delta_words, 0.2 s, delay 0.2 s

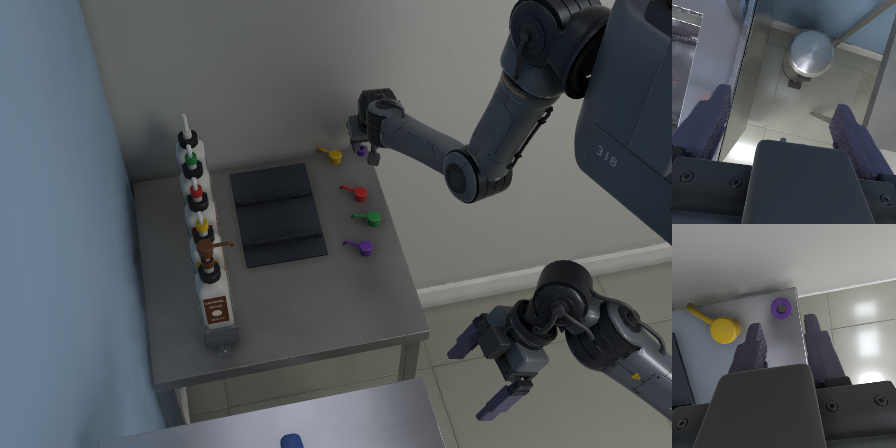R 71 1427 1378, -9 92 38, 98 0 22, 38. L 202 1119 603, -47 87 -16, -31 0 95, 94. Base. Camera 2243, 0 78 62, 100 0 0

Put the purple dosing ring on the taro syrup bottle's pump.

R left 3 down 18 away 7 tipaway 0 L right 0 B500500500
